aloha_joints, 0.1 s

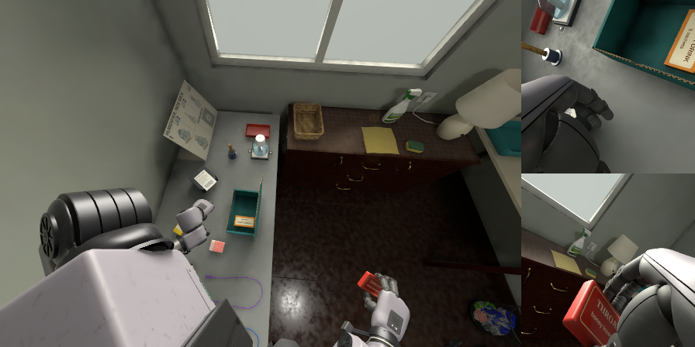R joints -25 12 134 16 -45 -4, 409 -265 358, 43 9 -90, 88 19 44, 50, tips 15 14 124, 23 78 126, 5 79 126, -12 43 56, -28 40 51. L joints -53 2 119 -22 -57 28, 82 335 165, -40 11 -91, -86 -38 34, 75, tips 15 -2 124, 25 -92 126, 5 -92 125, -11 -40 66, -27 -38 59. Torso joints 742. Base. Camera 198 46 1011, 26 31 -91, 77 -64 0
[-0.918, 0.027, 2.072, -0.379, -0.989, 0.494, 0.78, 0.015, -0.002, 0.124, 0.025, -0.092, 0.126, 0.005, -0.092, 0.125, -0.011, -0.040, 0.066, -0.027, -0.038, 0.059, -0.433, 0.216, 2.330, 0.273, -0.787, -0.070, 0.52, 0.015, 0.014, 0.124, 0.023, 0.078, 0.126, 0.005, 0.079, 0.126, -0.012, 0.043, 0.056, -0.028, 0.040, 0.051, 0.742, 0.000, 0.000, 0.000]

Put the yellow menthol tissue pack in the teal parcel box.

[-0.907, 0.014, 2.043, -0.452, -1.054, 0.659, 0.78, 0.015, -0.002, 0.124, 0.024, -0.092, 0.126, 0.005, -0.091, 0.125, -0.011, -0.040, 0.066, -0.027, -0.038, 0.059, -0.433, 0.217, 2.331, 0.272, -0.787, -0.069, 0.36, 0.017, 0.037, 0.120, 0.023, 0.067, 0.124, 0.005, 0.068, 0.123, -0.012, 0.043, 0.056, -0.027, 0.040, 0.051, 0.742, 0.000, 0.000, 0.000]
